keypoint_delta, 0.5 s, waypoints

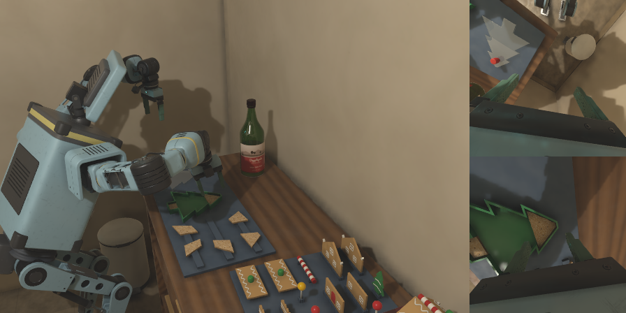R -110 778 1349, 19 98 7, 92 -21 33, 70. L -372 610 1716, 0 100 0, -65 0 76, 110. Base. Camera 855, -1 43 90, 100 3 0

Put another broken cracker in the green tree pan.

R549500310463492493472518478 L501500499499500500499500500 B500500500
